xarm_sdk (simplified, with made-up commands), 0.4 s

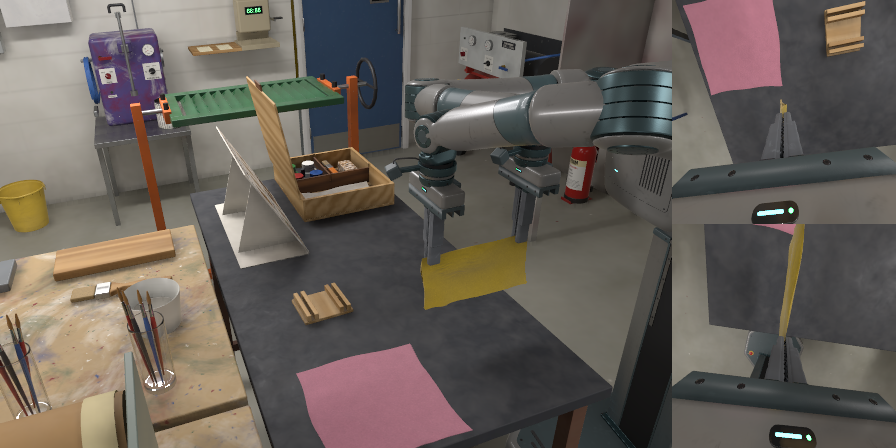R 405 21 209, 1 0 -100, 15 -99 0, 2. L 610 53 209, 0 0 -100, 14 -99 0, 2. Base. Camera 973 935 791, -17 -87 -47, -98 21 -4
right.set_servo_cartesian([404.9, 20.9, 209.1, 179.8, -0.3, 8.4])
right.set_gripper_position(15)
left.set_servo_cartesian([610.4, 52.7, 209.0, 179.7, -0.1, 8.3])
left.set_gripper_position(15)
base.move(0.0, 0.0, 0.0)

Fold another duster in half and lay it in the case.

right.set_servo_cartesian([405.0, 19.4, 209.0, 179.9, -0.3, 8.4])
right.set_gripper_position(0)
left.set_servo_cartesian([610.6, 51.2, 209.0, 179.9, -0.1, 8.3])
left.set_gripper_position(0)
base.move(21.1, -104.4, 0.0)
